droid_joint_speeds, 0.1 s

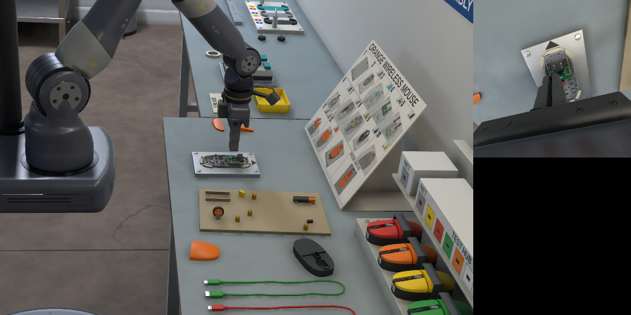R joints -19 43 96 0 42 20, 463 139 853, 0 0 -100, -3 -100 0, 4. Torso joints 503. Base. Camera 176 -1511 1697, 16 87 -46, 99 -14 8

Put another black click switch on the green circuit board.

[0.00, 0.02, -0.01, 0.00, -0.01, 0.00, 1.00, 0.000, 0.000, 0.000, 0.00]
